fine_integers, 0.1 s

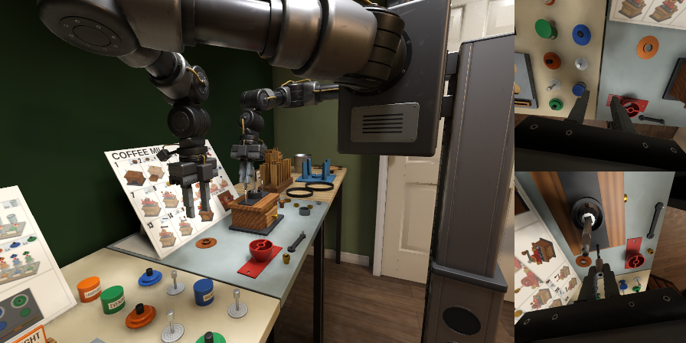R 476 87 1041, -6 32 -95, -98 -19 0, 12. L 409 350 1031, 0 0 -100, 6 -100 0, 39. Base. Camera -33 698 1227, 58 -79 -19, -81 -59 -4
47554,8672,104123,-22410,18490,3755,1222,40850,35033,103141,31394,982,7,3856,0,0,0

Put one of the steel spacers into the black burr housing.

47553,8705,103431,-22405,18498,3744,760,40865,35014,103153,31394,982,4,3856,2,0,-4
